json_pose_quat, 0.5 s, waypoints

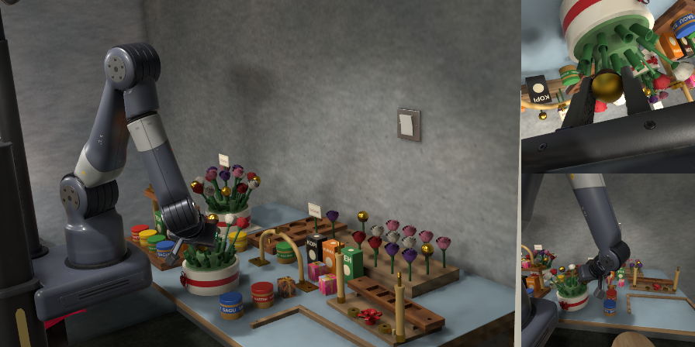R 274 -157 972, 55 56 -62, -63 76 13, 31. Base. Camera -514 -1550 1557, 56 79 -25, 81 -59 -7
{"arm": {"position": [0.274, -0.157, 0.972], "rotation": [0.386, -0.278, 0.856, 0.204], "gripper": 0.031}, "base": [0.000, 0.000, 0.000]}

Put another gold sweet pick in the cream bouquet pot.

{"arm": {"position": [0.276, -0.155, 0.970], "rotation": [0.382, -0.278, 0.857, 0.204], "gripper": 0.045}}
